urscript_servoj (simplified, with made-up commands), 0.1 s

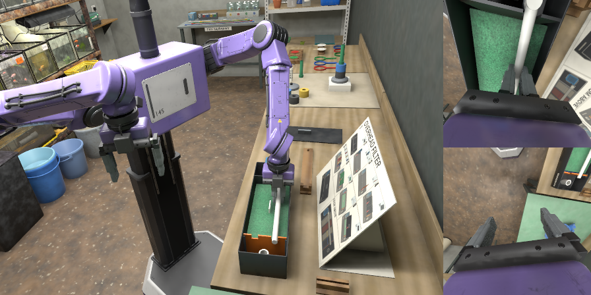R joints 155 71 46 119 74 121 -139, 400 -312 379, 0 0 -100, 64 76 0, 94. L joints 115 5 31 91 -39 -46 8, 498 84 79, 0 0 -100, 84 54 0, 14. Torso joints 835. Base. Camera 975 -567 791, -63 57 -53, 71 70 -10
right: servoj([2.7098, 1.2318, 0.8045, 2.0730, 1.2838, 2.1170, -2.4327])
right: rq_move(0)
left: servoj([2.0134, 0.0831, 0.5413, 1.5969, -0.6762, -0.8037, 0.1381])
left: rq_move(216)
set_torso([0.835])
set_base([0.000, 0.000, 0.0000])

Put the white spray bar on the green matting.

right: servoj([2.7085, 1.2305, 0.8047, 2.0711, 1.2847, 2.1163, -2.4333])
left: servoj([2.0080, 0.0801, 0.5404, 1.5920, -0.6768, -0.8021, 0.1377])
left: rq_move(178)
set_base([0.000, 0.000, -0.0001])
